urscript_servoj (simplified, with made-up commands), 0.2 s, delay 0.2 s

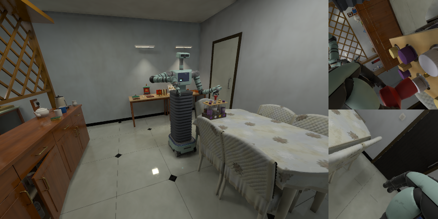R joints 48 74 -48 119 76 -82 83, 468 -276 382, -1 0 -100, 100 0 -1, 81, tips 13 -10 103, 18 89 104, 3 90 105. L joints 7 13 27 101 115 -111 -106, 441 289 301, 86 -31 -41, 34 94 0, 23, tips 13 -13 105, 12 -60 105, 5 -38 53. Torso joints 425. Base. Camera 1753 -873 675, -90 29 -31, 32 95 -4
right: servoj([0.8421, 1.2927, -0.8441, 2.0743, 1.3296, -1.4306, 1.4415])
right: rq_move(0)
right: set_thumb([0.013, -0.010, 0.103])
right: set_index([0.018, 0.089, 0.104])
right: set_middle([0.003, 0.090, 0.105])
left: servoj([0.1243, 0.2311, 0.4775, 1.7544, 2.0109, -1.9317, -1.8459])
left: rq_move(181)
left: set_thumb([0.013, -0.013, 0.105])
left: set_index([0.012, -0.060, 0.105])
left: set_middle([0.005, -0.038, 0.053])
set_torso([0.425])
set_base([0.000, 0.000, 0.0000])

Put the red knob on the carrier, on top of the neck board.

right: servoj([0.8404, 1.2924, -0.8441, 2.0732, 1.3280, -1.4283, 1.4399])
left: servoj([0.1160, 0.2245, 0.4651, 1.7163, 1.9921, -1.9027, -1.9095])
left: rq_move(230)
left: set_thumb([0.014, -0.028, 0.102])
left: set_index([0.015, -0.047, 0.102])
left: set_middle([0.005, -0.037, 0.053])
set_base([0.000, 0.000, -0.0001])
